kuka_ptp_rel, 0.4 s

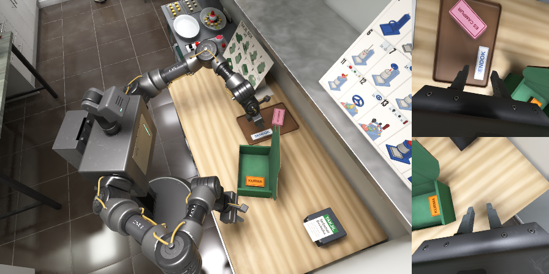R joints 121 35 -118 127 -70 -14 5, 533 -254 154, 48 -6 -88, -11 -99 0, 29. L joints 110 21 -116 87 -69 -1 -7, 654 221 122, 34 10 -94, 30 -95 0, 49. Torso joints 696. Base. Camera 489 -530 1183, -9 53 -84, 100 2 -9

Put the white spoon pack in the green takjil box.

R: PTP_REL {A1 0.07, A2 -0.07, A3 0.02, A4 0.15, A5 -0.07, A6 0.00, A7 0.21}
L: PTP_REL {A1 -2.32, A2 -1.01, A3 -0.62, A4 -2.28, A5 0.77, A6 -1.51, A7 0.56}
